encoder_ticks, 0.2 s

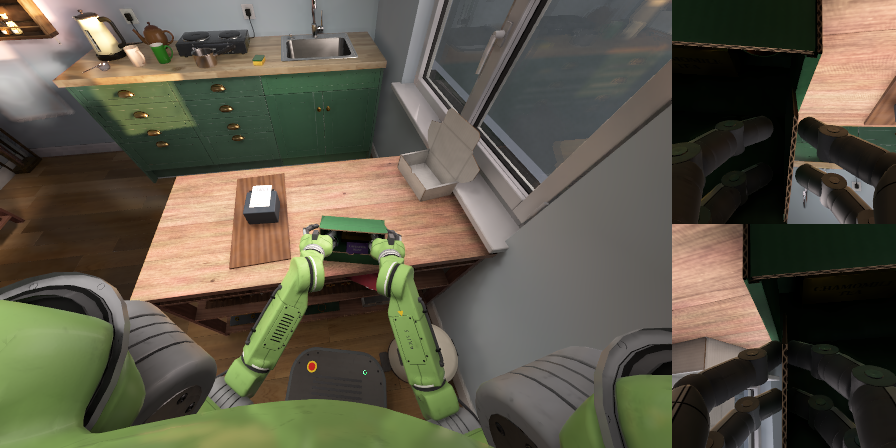R joints -23 -30 26 117 138 73 97, 501 -112 907, 82 -1 -57, 4 100 4, 0, tips 19 -5 146, 18 7 146, -18 6 146, -18 -7 146. L joints -27 -32 29 115 135 74 100, 497 91 911, 82 0 -57, -2 100 -3, 16, tips 19 16 146, 18 -15 146, -18 -16 147, -18 16 147. Torso joints 697. Base. Camera 103 6 1533, 57 5 -82, 9 -100 0
1792,1703,2339,3383,3619,2875,3154,0,19,-5,146,18,7,146,-18,6,146,-18,-7,146,1744,1685,2379,3360,3584,2886,3182,16,19,16,146,18,-15,146,-18,-16,147,-18,16,147,697,0,0,2048

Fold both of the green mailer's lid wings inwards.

1791,1703,2338,3383,3618,2871,3157,1,19,20,131,18,-27,123,-18,-27,124,-18,26,123,1732,1650,2396,3400,3572,2916,3155,16,18,17,146,18,-15,146,-18,-15,147,-18,17,147,697,0,0,2048
